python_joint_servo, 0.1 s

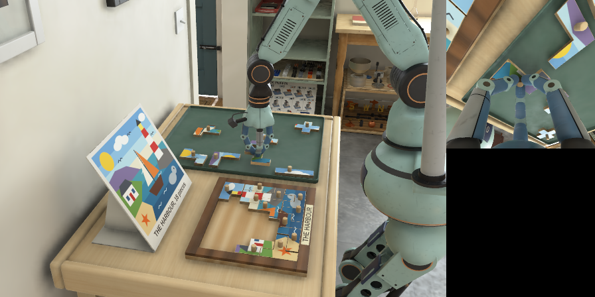R joints -17 23 122 -4 29 86, 378 123 59, 0 0 -100, 42 -91 0, 7, tips 0 -12 146, 9 5 146, -10 6 146. Torso joints 291. Base. Camera 8 1284 729, 33 -81 -48, -93 -38 -1
arm.servo_j([-0.303, 0.396, 2.129, -0.074, 0.501, 1.509])
arm.gripper.move(0.007)
arm.move_thumb(0.000, -0.012, 0.146)
arm.move_index(0.009, 0.005, 0.146)
arm.move_middle(-0.010, 0.006, 0.146)
torso.move(0.291)
base.move(0.000, 0.000, 0.000)

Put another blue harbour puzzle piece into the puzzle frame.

arm.servo_j([-0.374, 0.360, 2.123, -0.084, 0.545, 1.457])
arm.gripper.move(0.000)
arm.move_thumb(0.000, -0.005, 0.142)
arm.move_index(-0.001, 0.000, 0.140)
arm.move_middle(0.000, -0.001, 0.140)
